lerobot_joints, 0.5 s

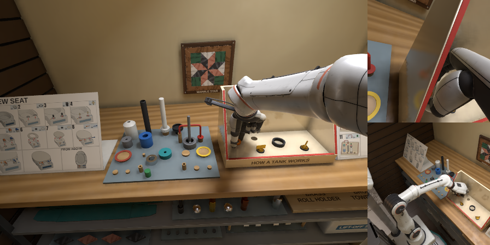R joints -7 -8 123 -42 43 48, 570 16 57, 2 7 -100, 86 -50 -1, 35, tips 21 38 176, 34 94 178, 9 94 177, -14 59 82, -31 58 75. Torso joints 357. Base. Camera -14 215 531, 84 1 -54, -2 -100 -5
{"j1.pos": -7.1, "j2.pos": -7.7, "j3.pos": 122.6, "j4.pos": -42.4, "j5.pos": 43.1, "j6.pos": 48.0, "grip.pos": 26, "thumb_x.pos": 21.1, "thumb_y.pos": 38.2, "thumb_z.pos": 176.4, "index_x.pos": 33.6, "index_y.pos": 94.5, "index_z.pos": 177.9, "middle_x.pos": 9.0, "middle_y.pos": 94.0, "middle_z.pos": 177.3, "ring_x.pos": -14.0, "ring_y.pos": 59.5, "ring_z.pos": 82.2, "little_x.pos": -31.0, "little_y.pos": 58.2, "little_z.pos": 74.6, "t1.pos": 356.9, "forward.pos": 0.0, "left.pos": 0.0, "turn_left.pos": 0.0}

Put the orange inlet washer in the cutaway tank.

{"j1.pos": -7.1, "j2.pos": -7.7, "j3.pos": 122.7, "j4.pos": -42.3, "j5.pos": 43.1, "j6.pos": 48.0, "grip.pos": 30, "thumb_x.pos": 20.9, "thumb_y.pos": 35.0, "thumb_z.pos": 176.7, "index_x.pos": 33.9, "index_y.pos": 97.9, "index_z.pos": 178.0, "middle_x.pos": 9.0, "middle_y.pos": 97.3, "middle_z.pos": 177.5, "ring_x.pos": -14.0, "ring_y.pos": 58.7, "ring_z.pos": 82.1, "little_x.pos": -30.6, "little_y.pos": 58.2, "little_z.pos": 74.5, "t1.pos": 356.9, "forward.pos": 0.0, "left.pos": 0.0, "turn_left.pos": 0.0}
